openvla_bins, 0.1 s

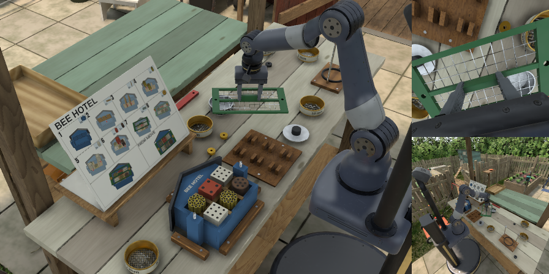R 157 -146 1660, 0 74 68, -100 1 0, 59. Base. Camera 1139, 0 -74 -67

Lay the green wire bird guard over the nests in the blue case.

124 137 112 129 120 121 122 128 128 128
